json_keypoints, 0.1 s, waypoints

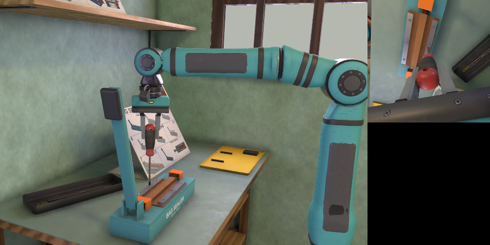R 540 255 1042, 0 0 -100, 70 71 0, 31. Camera -184 1004 1305, 61 -77 -21, -78 -63 3
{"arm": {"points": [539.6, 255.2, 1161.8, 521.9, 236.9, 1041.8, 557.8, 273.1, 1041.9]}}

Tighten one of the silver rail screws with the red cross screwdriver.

{"arm": {"points": [538.0, 254.9, 1159.6, 517.7, 258.9, 1039.6, 558.2, 249.7, 1039.6]}}
